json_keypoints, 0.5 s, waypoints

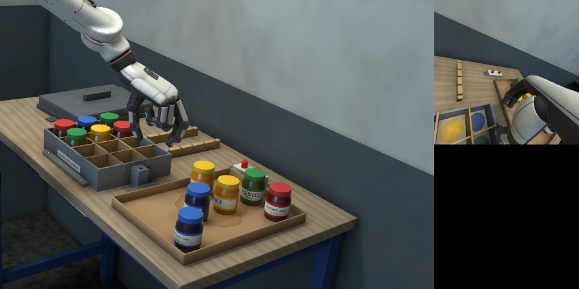R 617 -53 122, 3 -1 -100, 83 -55 3, 59, tips 21 27 176, 34 106 178, 9 107 178, -14 58 94, -31 56 84. Base. Camera 9 -1335 690, 49 79 -38, 87 -48 12
{"arm": {"points": [613.6, -52.5, 241.9, 583.7, -31.7, 120.9, 649.6, -75.1, 123.0], "thumb": [21.0, 26.5, 176.4], "index": [34.1, 106.4, 178.3], "middle": [9.1, 107.0, 177.8], "ring": [-13.7, 57.5, 93.7], "little": [-30.6, 56.0, 84.3]}, "base": [0.0, 0.0, 0.000]}

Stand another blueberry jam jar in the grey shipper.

{"arm": {"points": [628.8, -254.0, 239.2, 599.6, -234.1, 117.9, 665.4, -277.9, 120.6], "thumb": [21.1, 26.3, 176.4], "index": [34.0, 106.5, 178.3], "ring": [-13.7, 57.0, 93.0], "little": [-30.3, 56.0, 84.4]}, "base": [0.0, 0.1, 0.000]}
